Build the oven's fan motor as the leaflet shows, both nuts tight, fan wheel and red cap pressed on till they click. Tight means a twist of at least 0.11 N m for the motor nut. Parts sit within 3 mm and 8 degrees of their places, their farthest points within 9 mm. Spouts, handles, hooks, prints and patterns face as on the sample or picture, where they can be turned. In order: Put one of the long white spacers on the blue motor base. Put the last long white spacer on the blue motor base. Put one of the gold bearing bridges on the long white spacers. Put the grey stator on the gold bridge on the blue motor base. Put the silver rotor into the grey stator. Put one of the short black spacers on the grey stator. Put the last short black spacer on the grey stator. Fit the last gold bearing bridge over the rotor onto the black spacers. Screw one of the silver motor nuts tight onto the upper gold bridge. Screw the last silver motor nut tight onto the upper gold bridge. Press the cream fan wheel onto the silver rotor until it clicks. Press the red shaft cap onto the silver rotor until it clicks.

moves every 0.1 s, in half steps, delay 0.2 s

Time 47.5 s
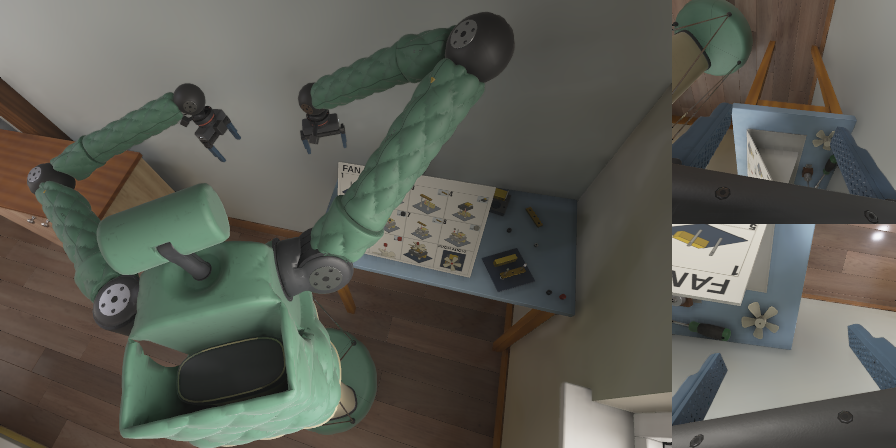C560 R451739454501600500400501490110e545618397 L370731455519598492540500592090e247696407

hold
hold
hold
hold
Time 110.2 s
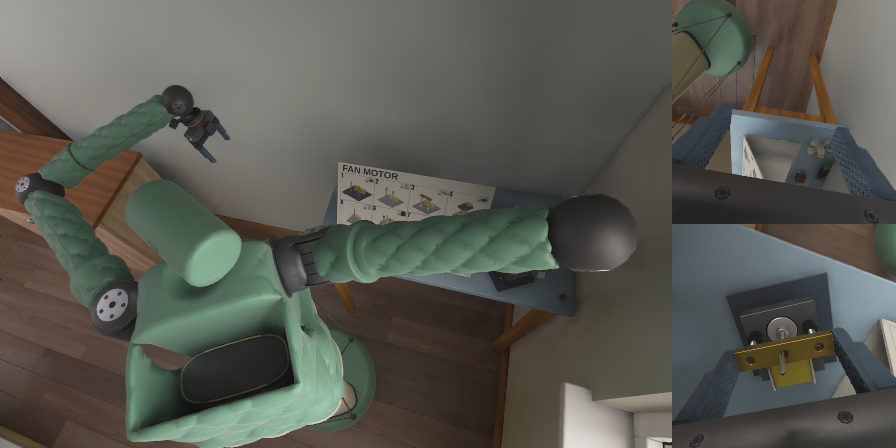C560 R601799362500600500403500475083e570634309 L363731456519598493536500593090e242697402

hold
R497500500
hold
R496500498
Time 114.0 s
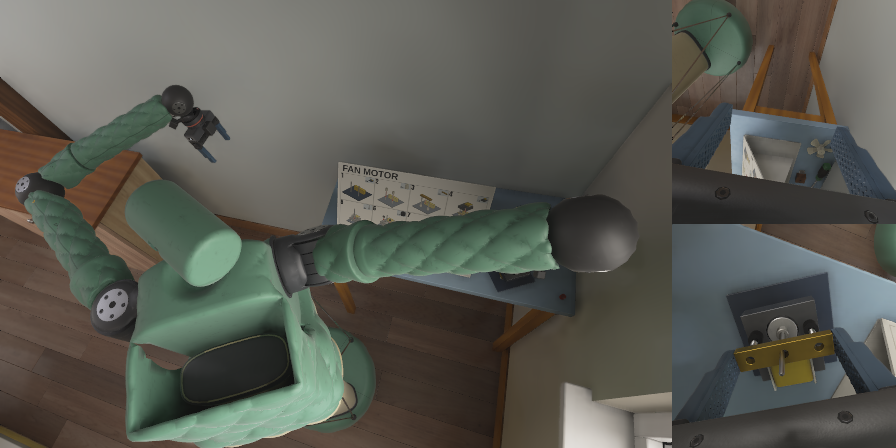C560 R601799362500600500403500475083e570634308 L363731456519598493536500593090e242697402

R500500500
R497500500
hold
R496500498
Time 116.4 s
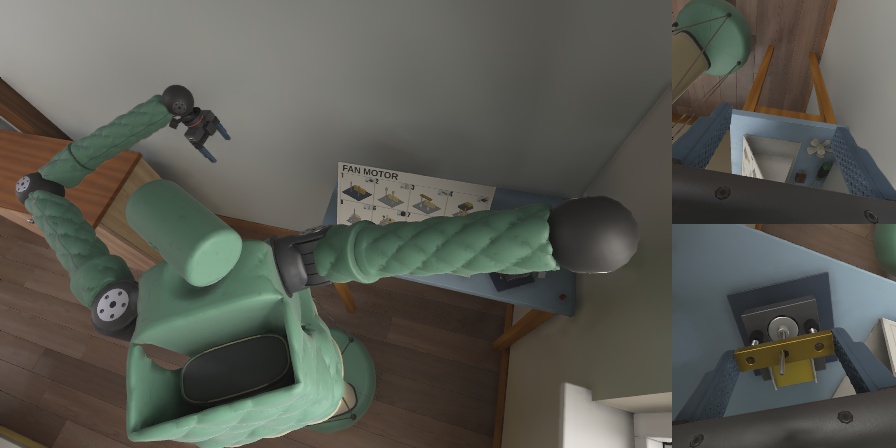C560 R601799362500600500403500475083e570634308 L363731456519598493536500593090e242697402

hold
hold
R497500497
hold
R497502497
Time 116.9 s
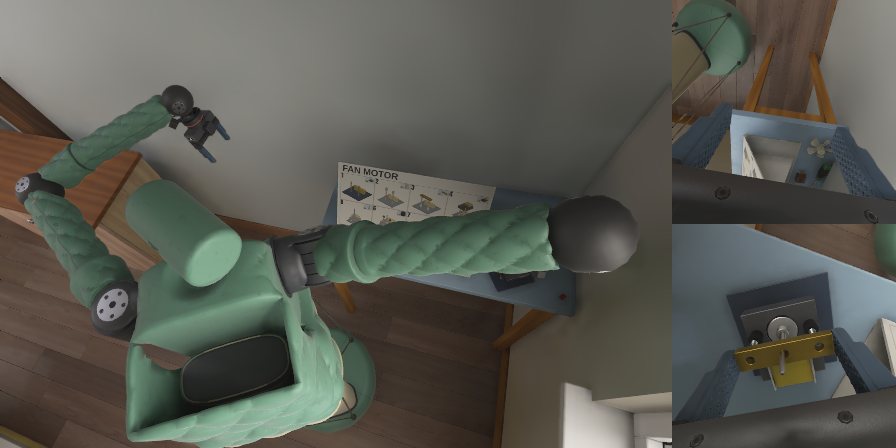C560 R601799362500600500403500475083e570634308 L363731456519598493536500593090e242697402

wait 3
R497502497
hold
R499502498
R500502497
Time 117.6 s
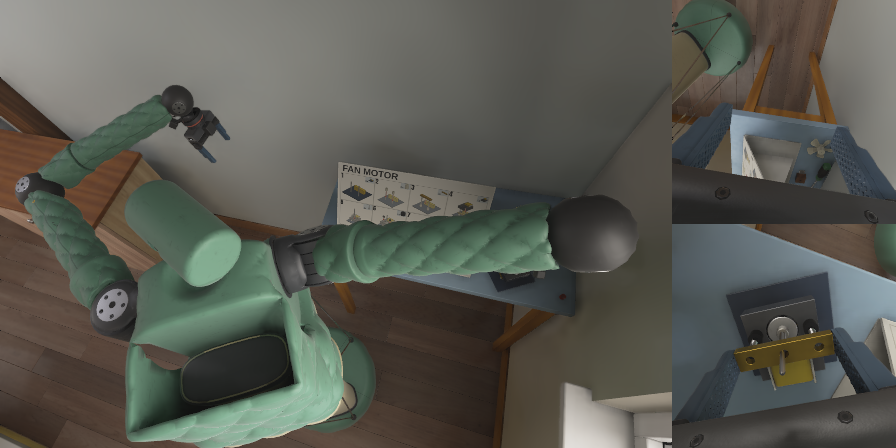C560 R601799362500600500403500475083e570634309 L363731456519598493536500593090e242697402

R498502494
R496502493
hold
R495502497
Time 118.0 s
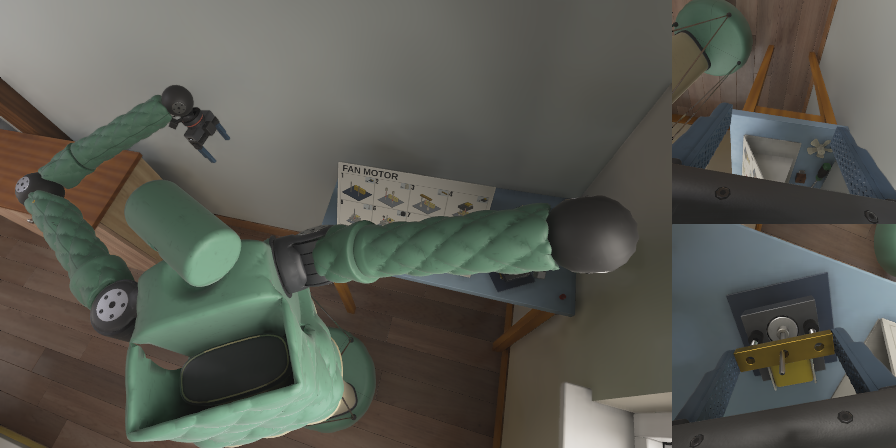C560 R601799362500600500403500475083e570634308 L363731456519598493536500593090e242697402

R494502500
hold
R497502500
R497502500
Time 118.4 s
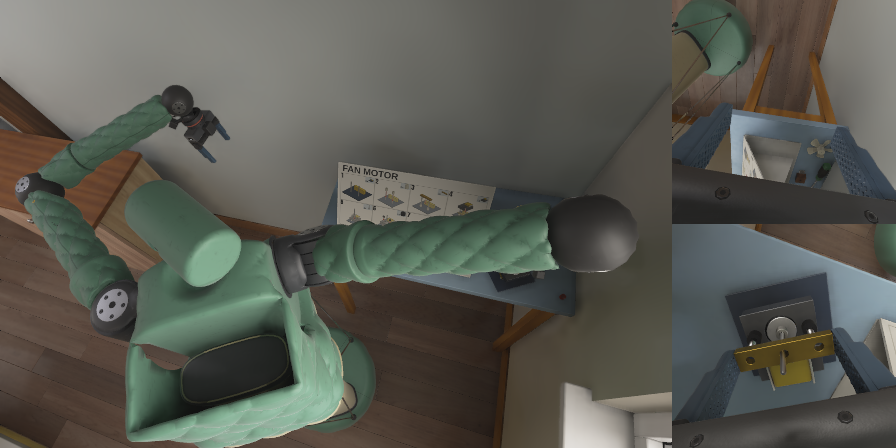C560 R601799362500600500403500475083e570634309 L363731456519598493536500593090e242697402

R497502500
R500502500
hold
R502502499
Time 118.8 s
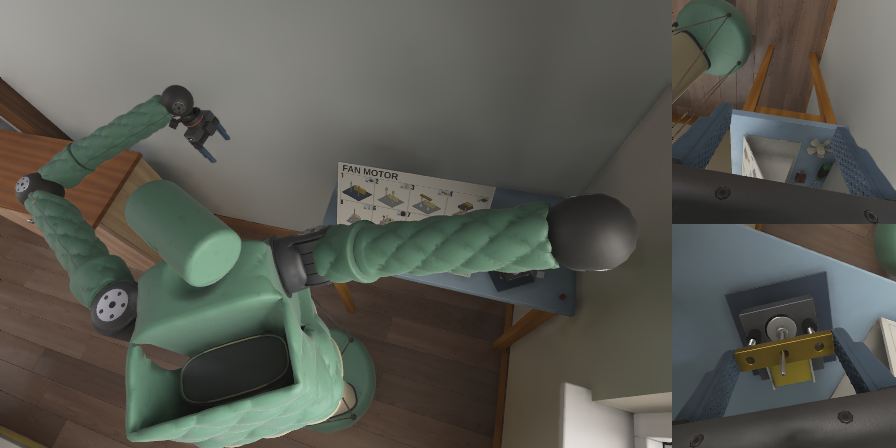C560 R601799362500600500403500475083e570634309 L363731456519598493536500593090e242697402

hold
R502500496
R500502494
hold
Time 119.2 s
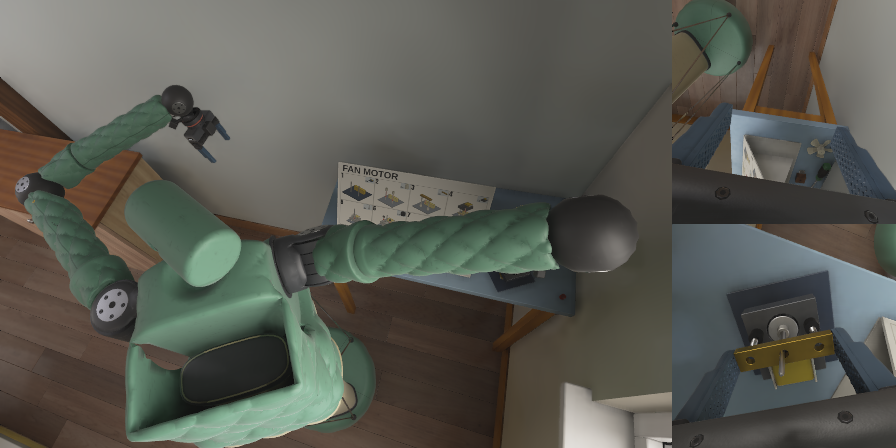C560 R601799362500600499403500475083e570634309 L363731456519598493536500593090e242697402

R498502494
R499502493
R499502493
R496502493
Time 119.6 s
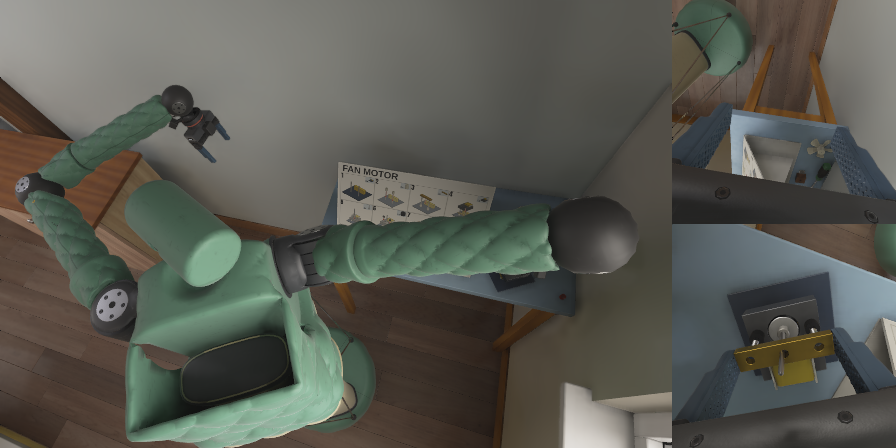C560 R602799362500600500403500475083e570634308 L363731456519598493536500593090e242697402

hold
R495502497
hold
R495502497
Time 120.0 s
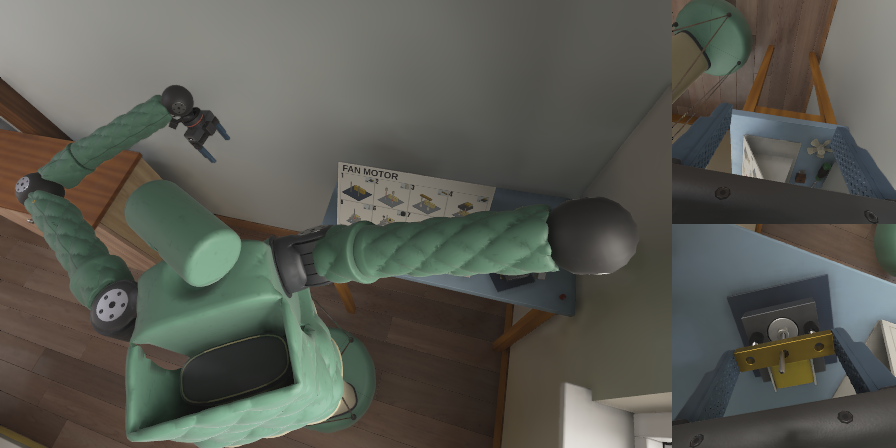C560 R601799361500600500403500475083e570634308 L363731456519598493536500593090e242697402

R495502497
hold
R494502500
hold
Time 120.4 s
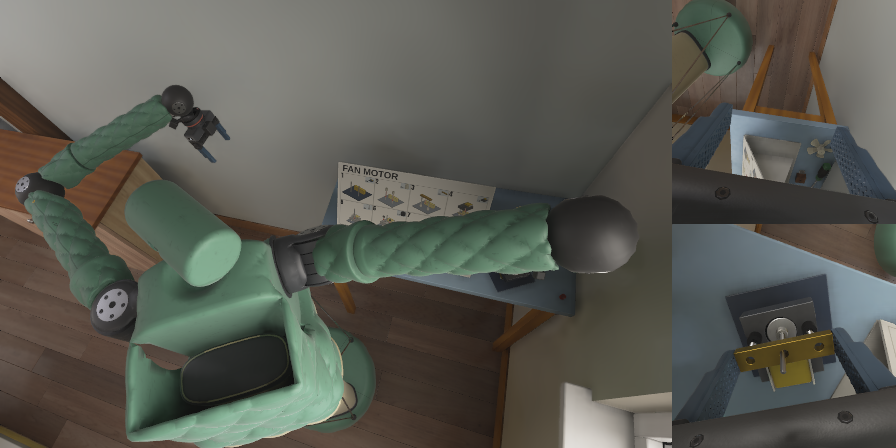C560 R601799361500600500403500475083e570634308 L363731456519598493536500593090e242697402

R497502500
R497502500
R497502500
R498502501
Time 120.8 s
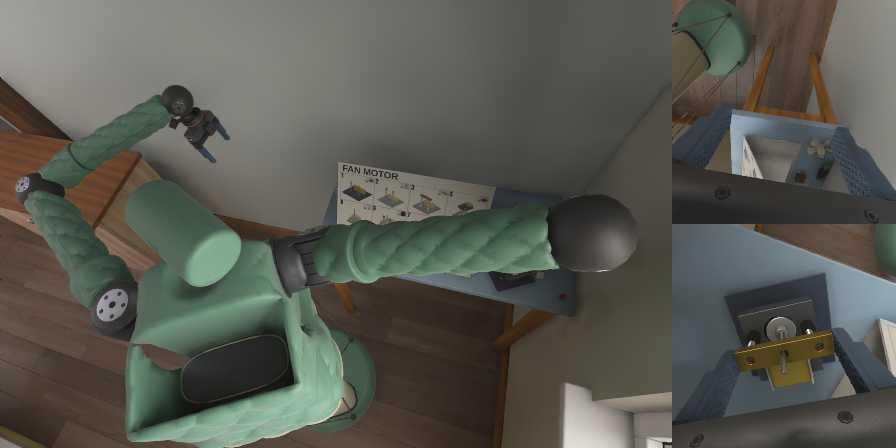C560 R601799362500600500403500475083e570634309 L363731456519598493536500593090e242697402

R498502501
hold
R500502500
hold
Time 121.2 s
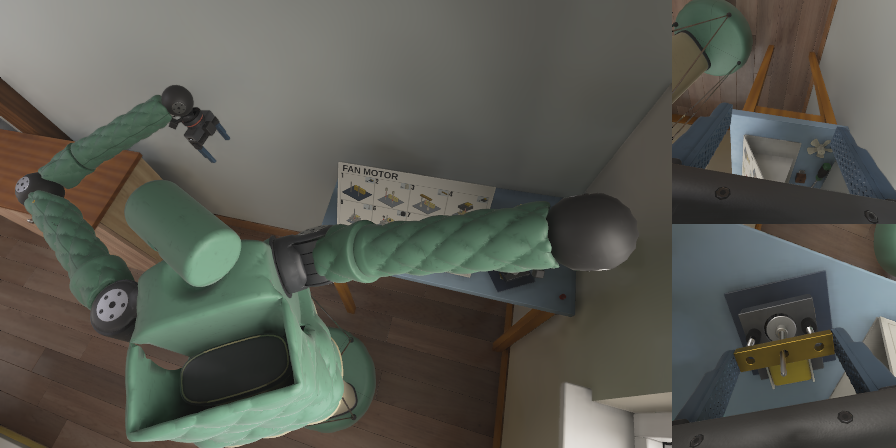C560 R601799362500600499403500475083e570634309 L363731456519598493536500593090e242697402

R500502500
R502502499
hold
hold
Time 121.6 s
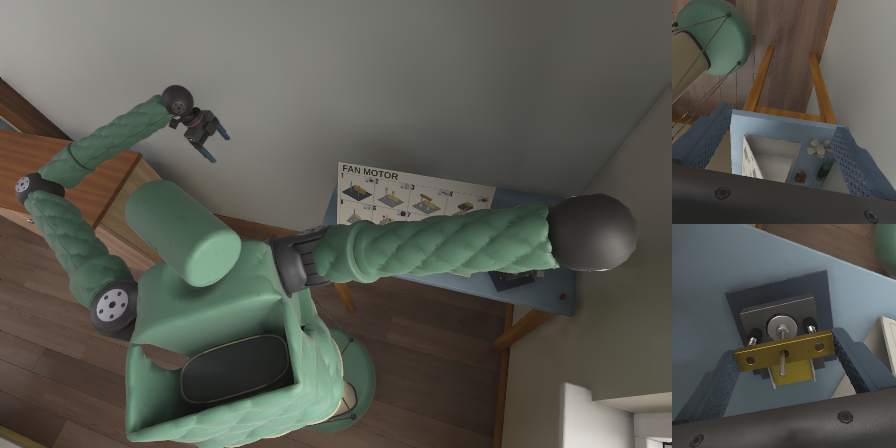C560 R601799363500600499403500475083e570634309 L363731456519598493536500593090e242697402

R500500497
R502502496
R502502496
R500502494
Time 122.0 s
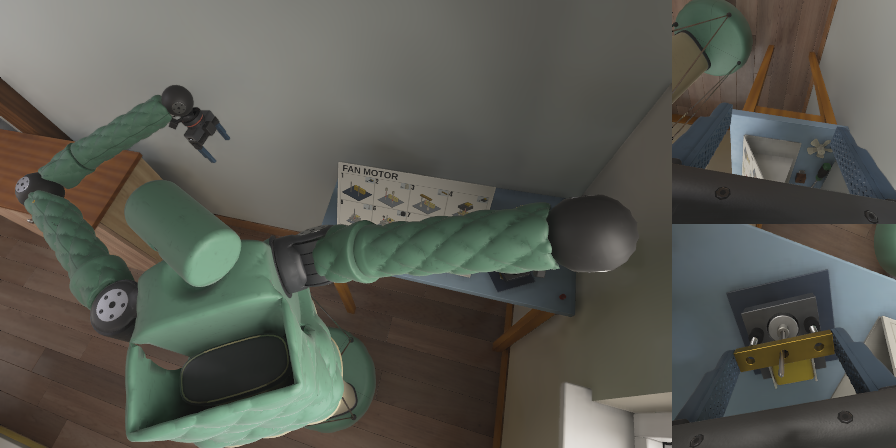C560 R602799363500600500403500475083e570634309 L363731456519598493536500593090e242697402

R499502493
R499500493
R500502494
R500502494
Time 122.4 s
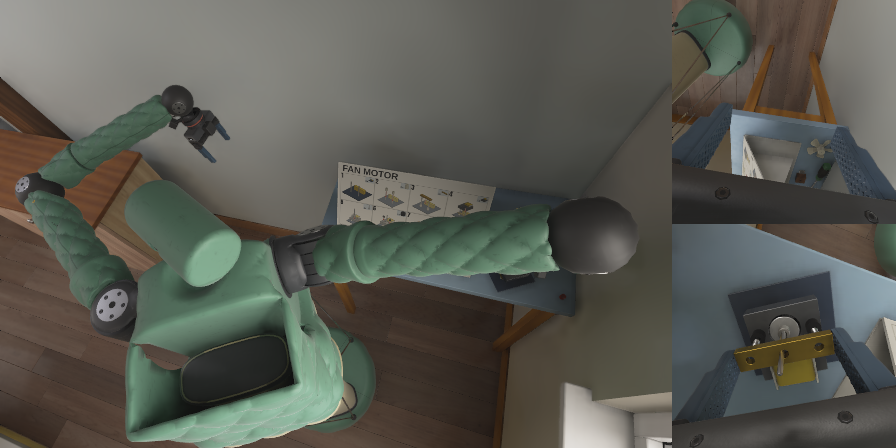C560 R602799362500600500403500475083e570634308 L363731456519598493536500593090e242697402

R498502494
R495502494
R495502494
hold
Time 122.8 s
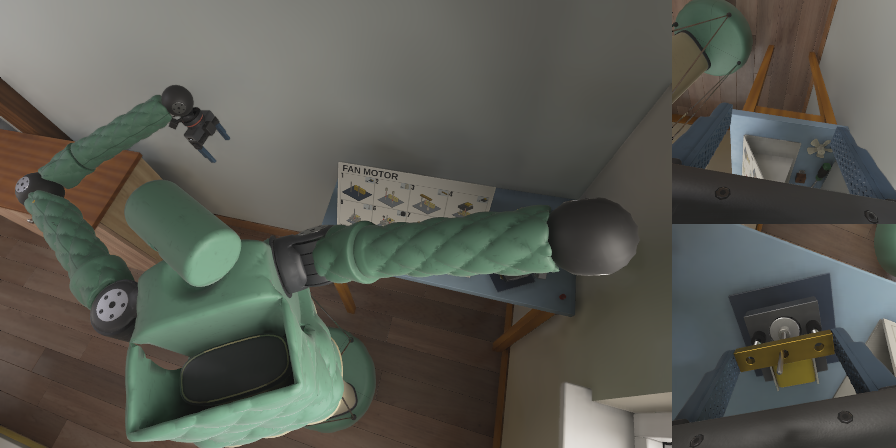C560 R602799362500600500403500475083e570634308 L363731456519598493536500593090e242697402

R498502494
R496502495
hold
R494502500
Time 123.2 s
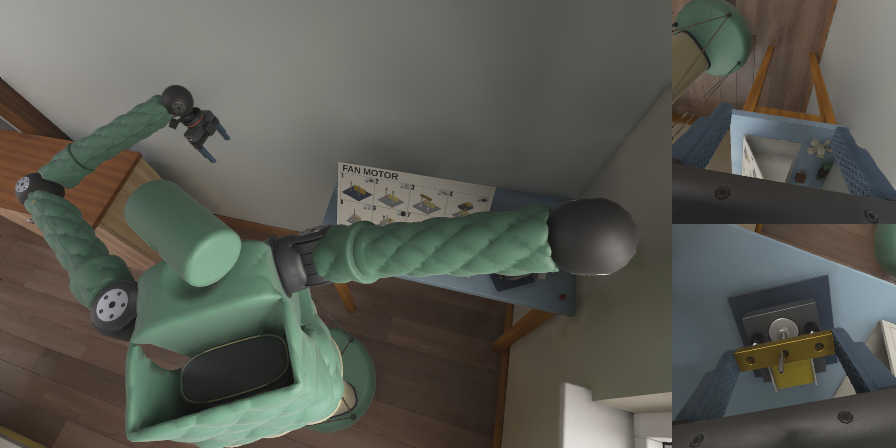C560 R602799361500600500403500475083e570634307 L363731456519598493536500593090e242697402

R493502498
hold
R496502498
R496502498
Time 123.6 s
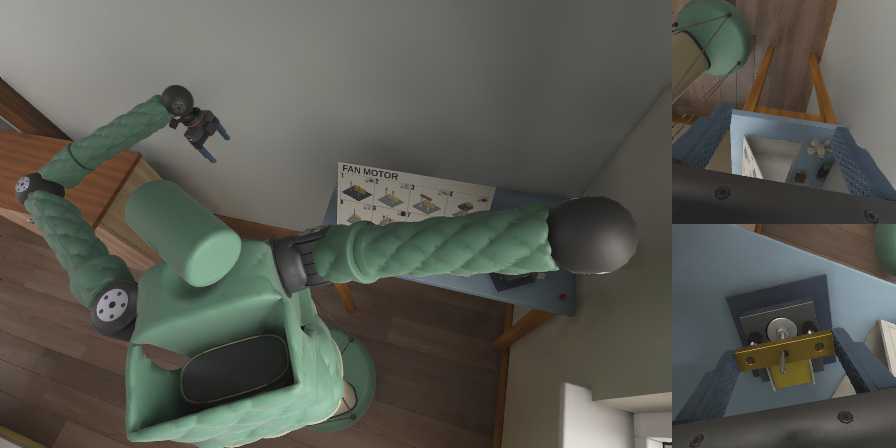C560 R601799361500600500403500475083e570634308 L363731456519598493536500593090e242697402

R496502498
R496502498
hold
R497502500
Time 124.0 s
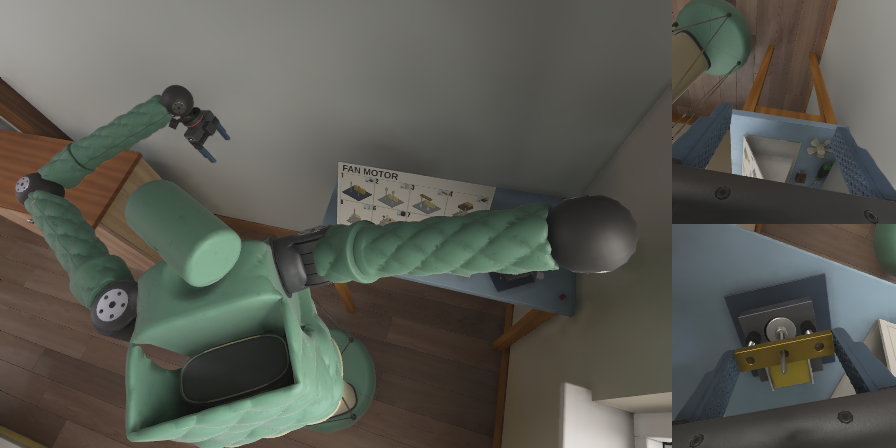C560 R601799362500600500403500475083e570634308 L363731456519598493536500593090e242697402

R497502503
hold
R500502500
hold
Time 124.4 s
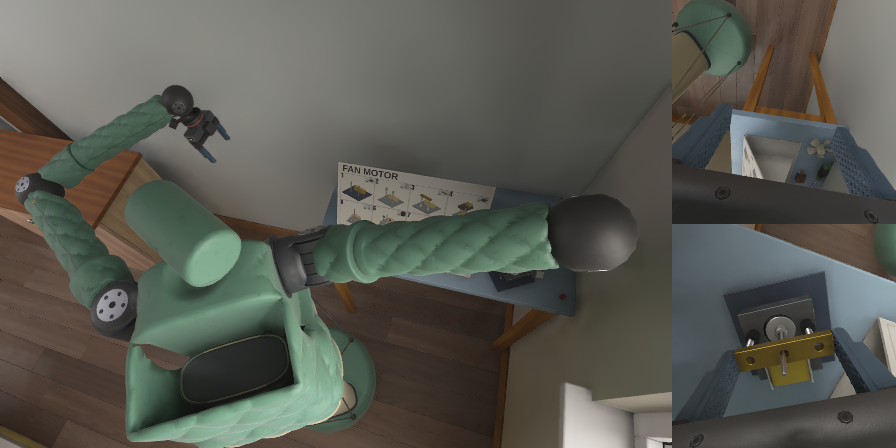C560 R600799362500600500403500475083e570634309 L363731456519598493536500593090e242697402

R500502500
hold
R500502500
R502502499
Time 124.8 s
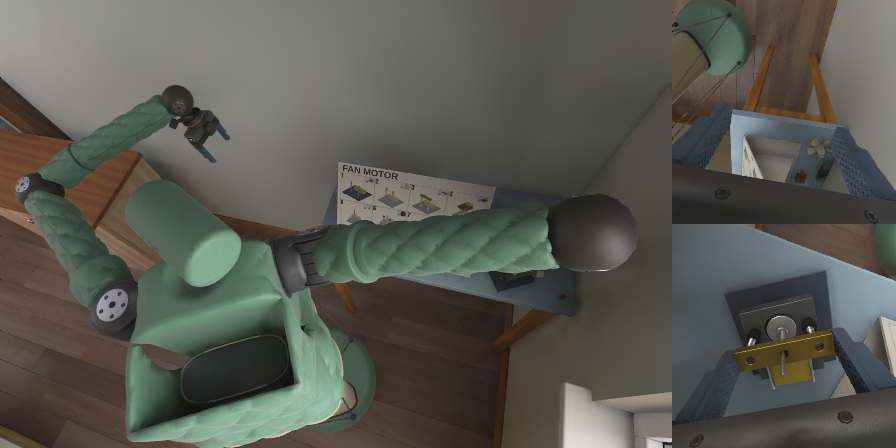C560 R601799363500600500403500475083e570634309 L363731456519598493536500593090e242697402

hold
hold
R502502499
R502502496
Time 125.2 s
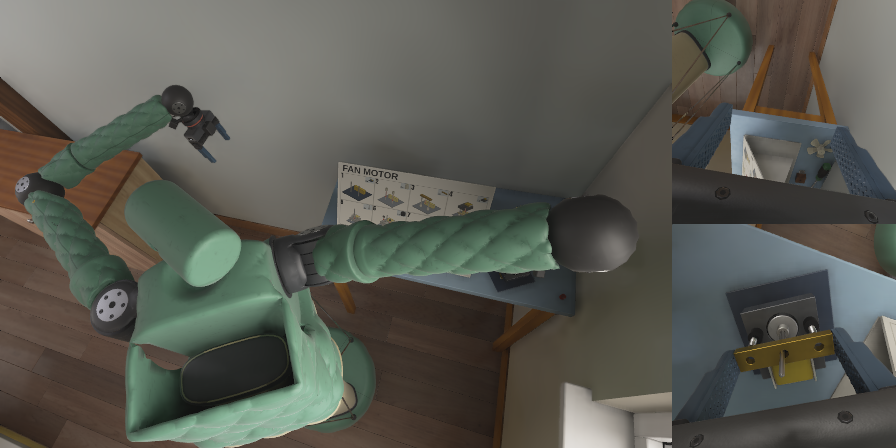C560 R601799363500600499403500475083e570634309 L363731456519598493536500593090e242697402

R500502494
R499500493
R499502493
hold
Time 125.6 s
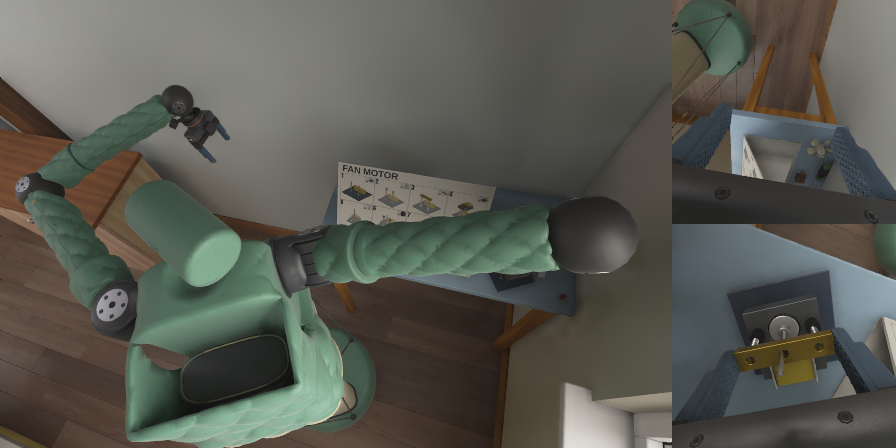C560 R602799362500600500403500475083e570634308 L363731456519598493536500593090e242697402

R496502495
R495502494
hold
R496500498
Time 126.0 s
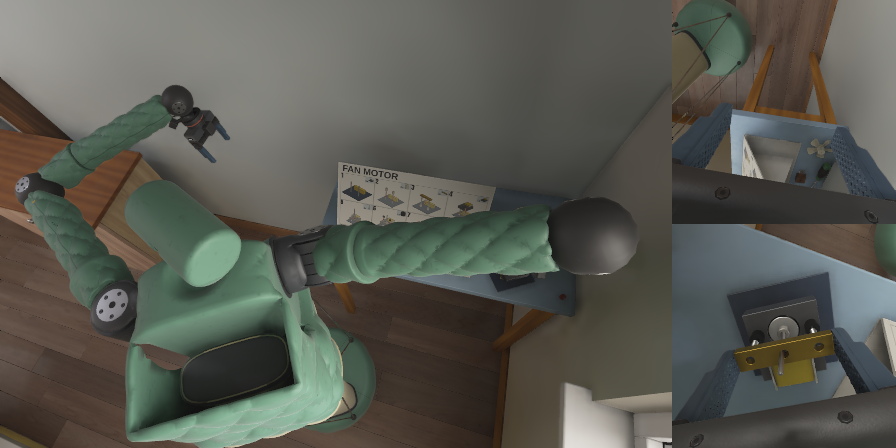C560 R601799362500600500403500475083e570634308 L363731456519598493536500593090e242697402

R497502500
R499502498500504500500
R499502496
R497502497500498500500
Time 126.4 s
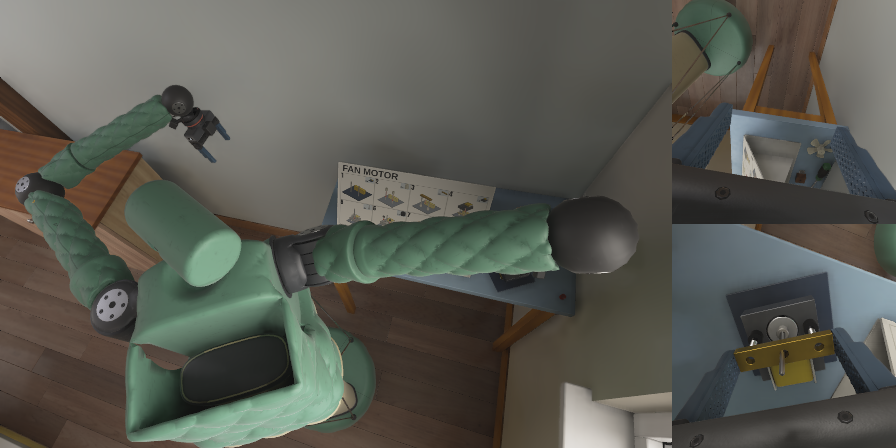C560 R601799362500600500403500476083e570634308 L363731456519598493536500593090e242697402

R497502497500492500500
hold
R497502497500500500500
R499502498500506500500
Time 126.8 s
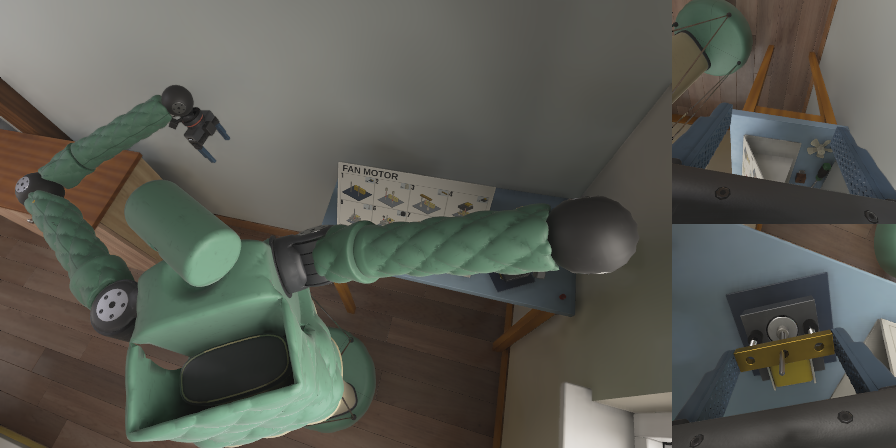C560 R601799362500600500403500474083e570634308 L363731456519598493536500593090e242697402

R499502498500506500500
R499502496500500500500
R497502497500494500500
R499502498501492502500
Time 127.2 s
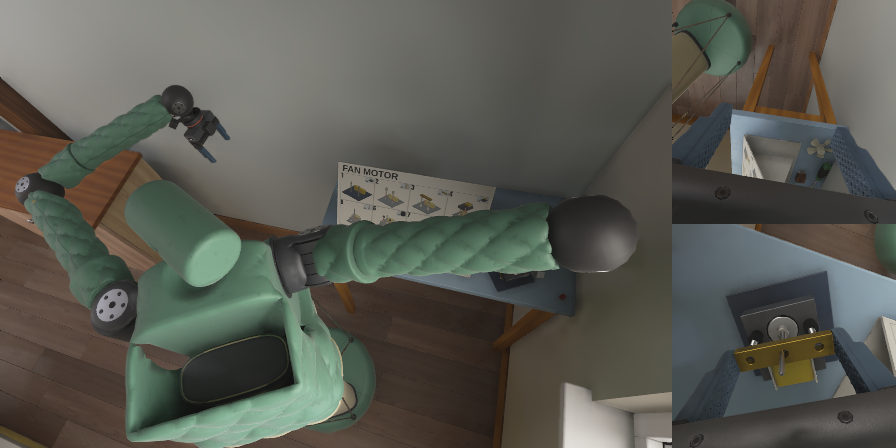C560 R601799362500600500403500477083e570634309 L363731456519598493536500593090e242697402

R500502497501498502500
R500502494500506500500
R499502496500508500500
R496502498500502500500
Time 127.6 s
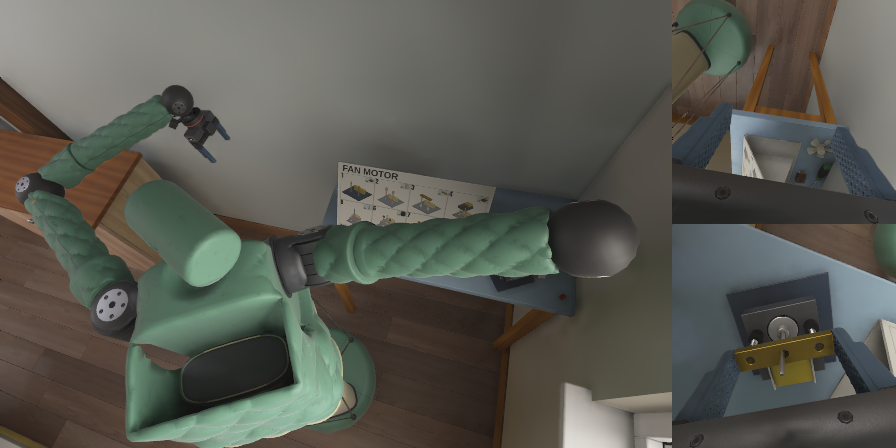C560 R601799362500600500403500474083e570635307 L363731456519598493536500593090e242697402

R496502498500494500500
R496502495500492500500
hold
R497500497500504500500
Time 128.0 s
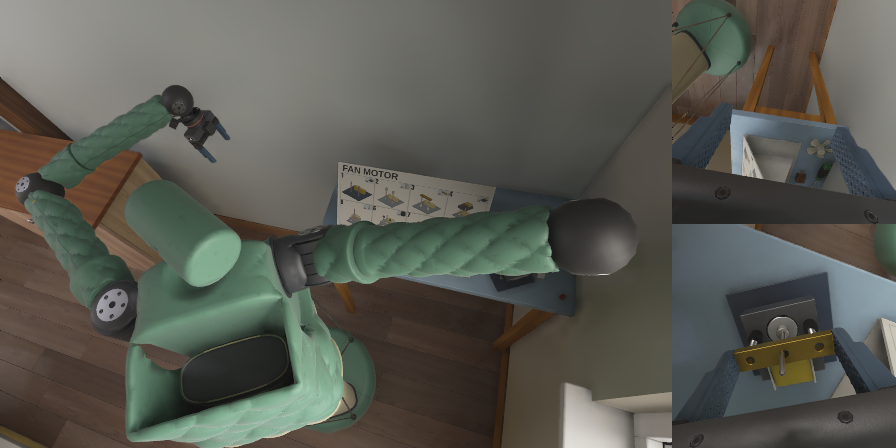C560 R601799362500600500403500474083e570634308 L363732456519598493536500593090e242697402

R497502497500508500500
R496502498
R497502500500496500500
R497502500500492500500
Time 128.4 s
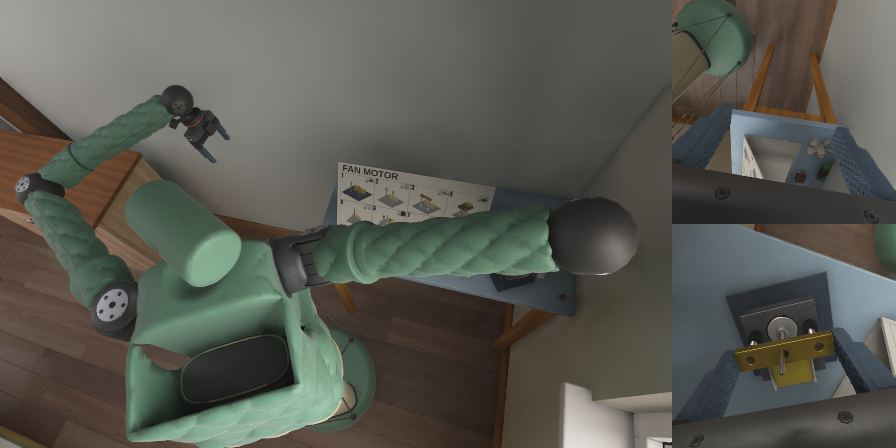C560 R601799362500600500403500477083e570634308 L363731456519598493536500593090e242697402

hold
R499502498500502500500
R500502497500506500500
R502502499
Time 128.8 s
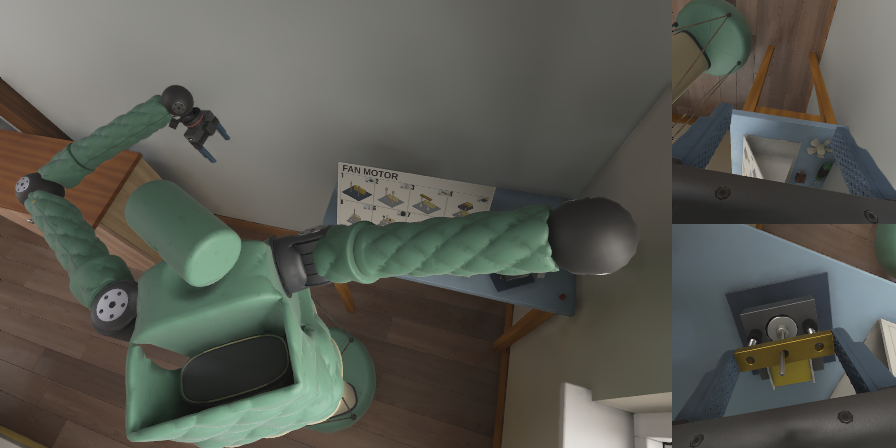C560 R601799362500600500403500474083e570634308 L363731456519598493536500593090e242697402

R500502497500500500500
R500502497500494500500
R499502496
R498502494
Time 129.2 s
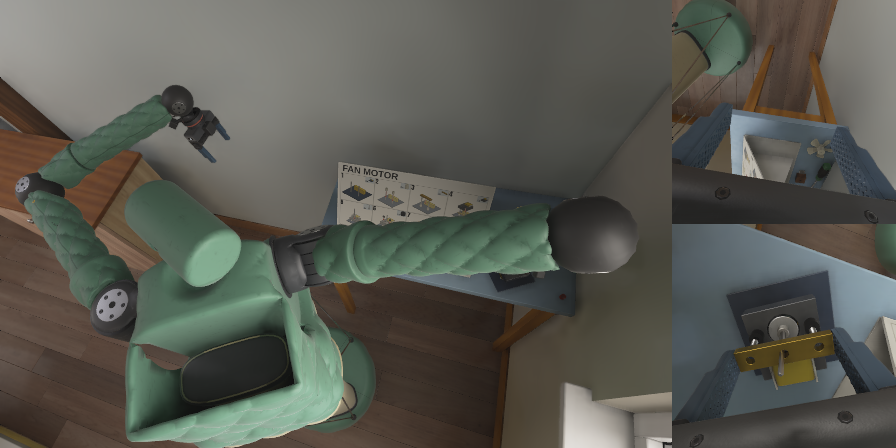C560 R601799362500600500403500476083e570634308 L363731456519598493536500593090e242697402

R498502494501504502500
R498502494500506500500
R498502494500502500500
R497502497500496500500
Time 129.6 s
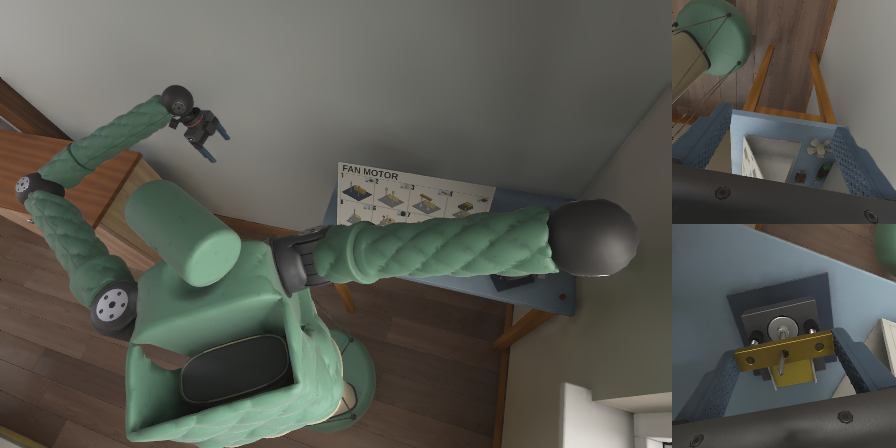C560 R601799362500600500403500476083e570634307 L363731456519598493536500593090e242697402

R497502497500494500500
R496502498
R496502498500504500500
R496502498500508500500
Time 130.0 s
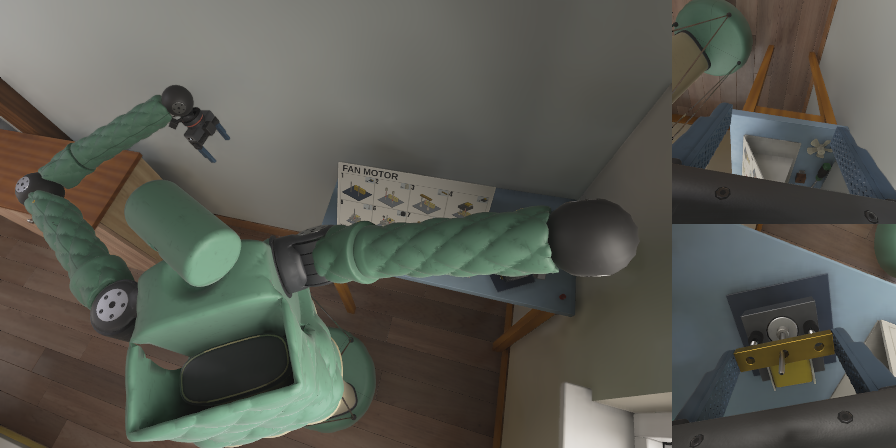C560 R601799362500600500403500474083e570634307 L363731456519598493536500593090e242697402

R496502498500504500500
R494502500500496500500
R496502498500492500500
R499502498
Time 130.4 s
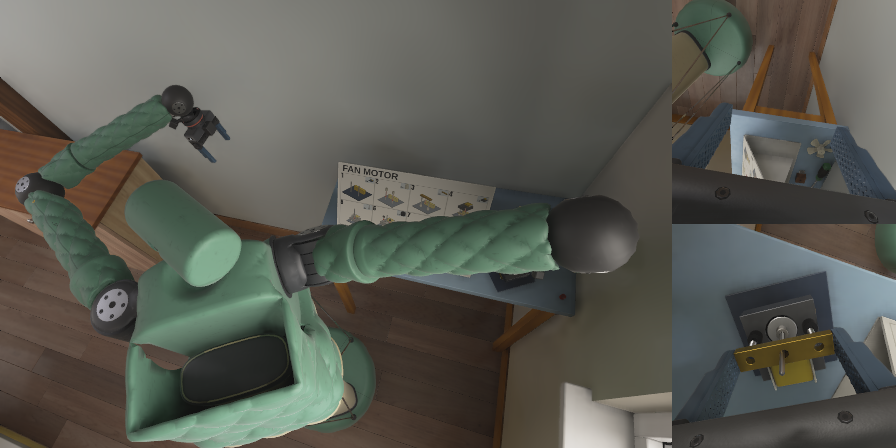C560 R601799362500600500403500477083e570634308 L363731456519598493536500593090e242697402

R500502500500502503500
R500502500500506503500
R500502500500504500500
R500502497500498500500
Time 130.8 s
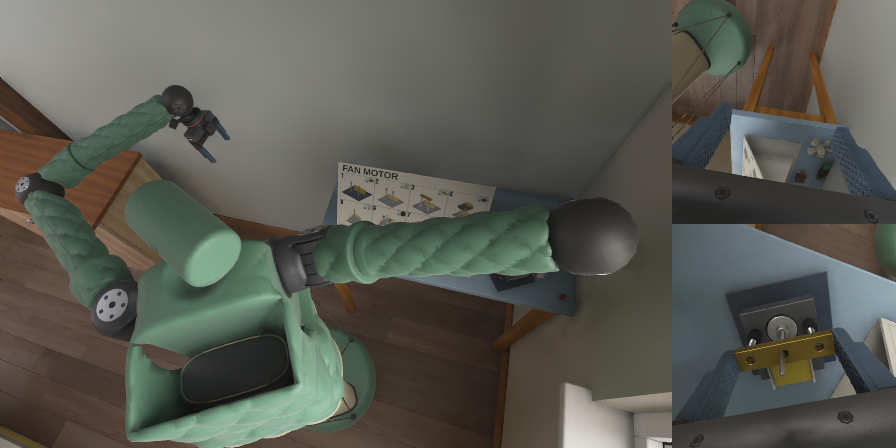C560 R601799362500600500403500475083e570634308 L363731456519598493536500593090e242697402

R500502497500494500500
R500502497500494500500
R499502496500500500500
R500502494500506500500
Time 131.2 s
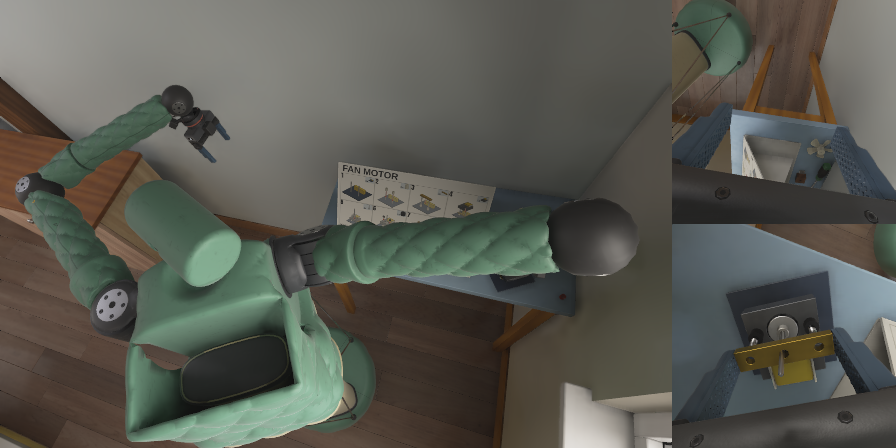C560 R601799362500600500403500474083e570635308 L363731456519598493536500593090e242697402

R500502494500506500500
R500502494500500500500
R499502496500494500500
R498500494500494500500
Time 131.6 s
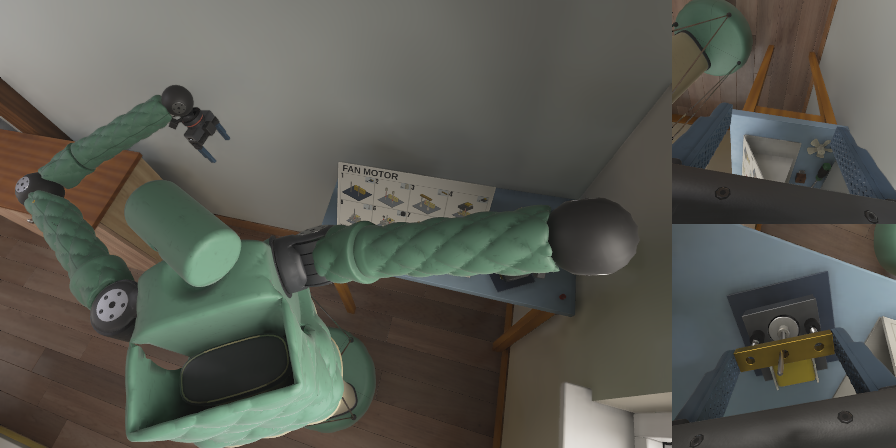C560 R602799362500600499403500477083e570635308 L363731456519598493536500593090e242697402

R498502494500498500500
R498502494500504500500
R498502494500508500500
R496502495500504500500
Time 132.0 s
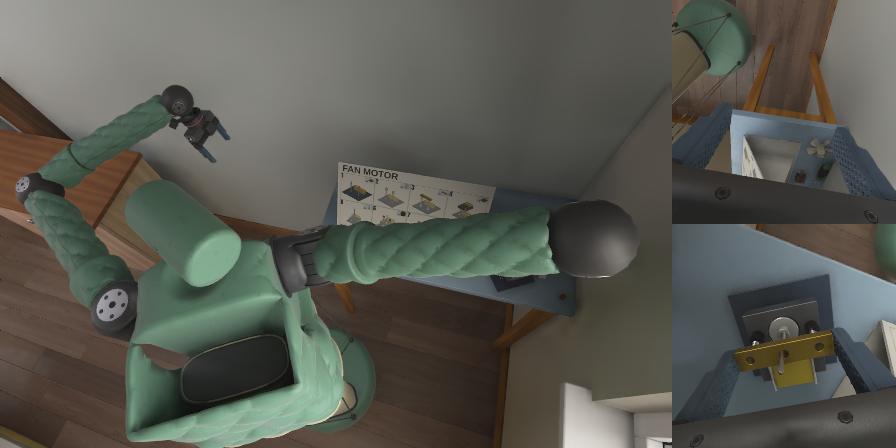C560 R602799362500600500403500474083e570635307 L363731456519598493536500593090e242697402

R495502497500496500500
R496502498500492500500
R496502498
R496502498500502500500
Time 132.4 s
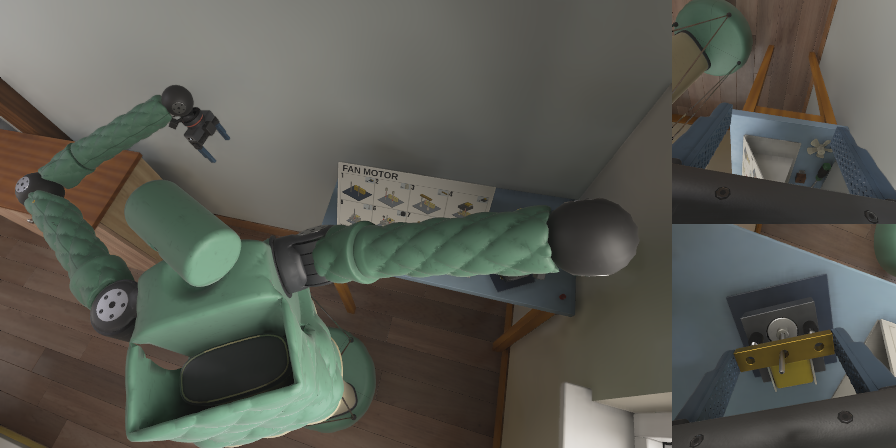C560 R601799361500600500403500475083e570634307 L363731456519598493536500593090e242697402

R495502497500506500500
hold
R496502498500498500500
R497502500500494500500
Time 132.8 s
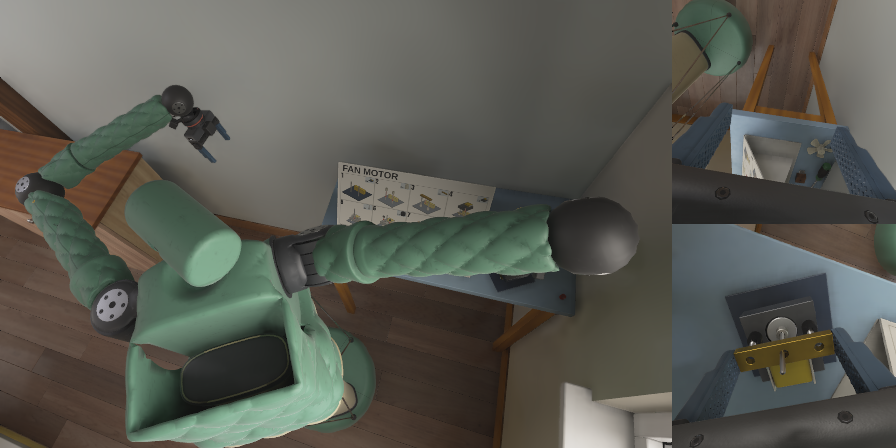C560 R601799362500600500403500476083e570634308 L363731456519598493536500593090e242697402

hold
R497502500501500502500
R496502498501502502500
R497502497
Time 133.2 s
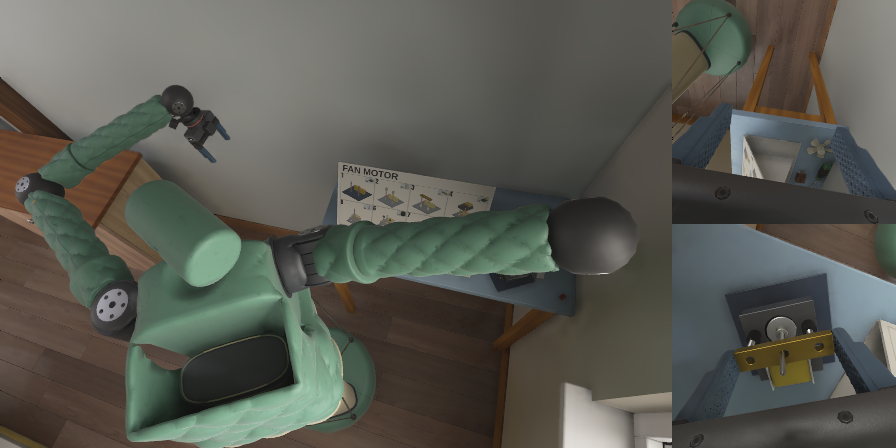C560 R601799362500600500403500474083e570634308 L363731456519598493536500593090e242697402

hold
hold
R499496498
hold
R502496499
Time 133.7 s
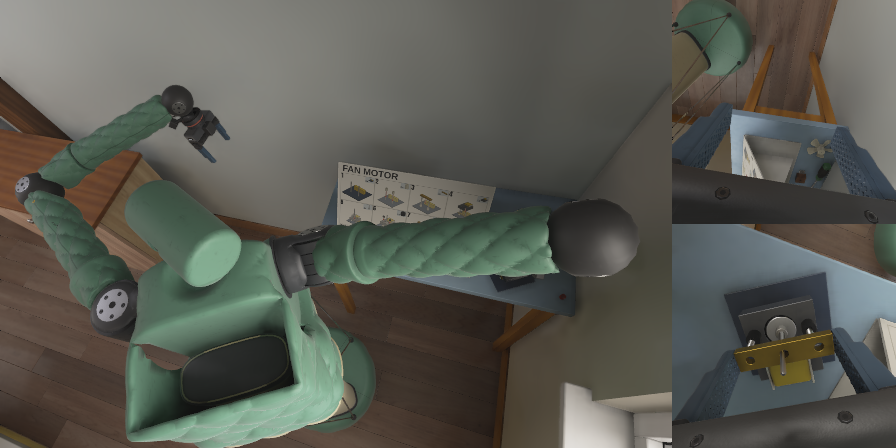C560 R601799362500600500403500475083e570634307 L363731456519598493536500593090e242697402

R503496497
hold
R500496497
R499496498
